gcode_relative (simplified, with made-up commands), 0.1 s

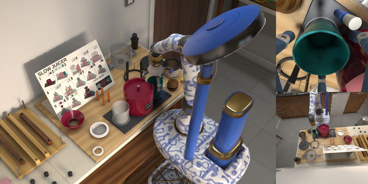R 378 -70 104, 0 0 -100, 0 100 0, 108, tips 0 -62 147, 54 31 147, -54 31 147. Base. Camera -516 971 1433, 49 -50 -72, -71 -71 0

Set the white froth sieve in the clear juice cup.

G91 G1 X1.0 Y1.5 Z15.5 A0.0 B0.0 C0.0 S116.0
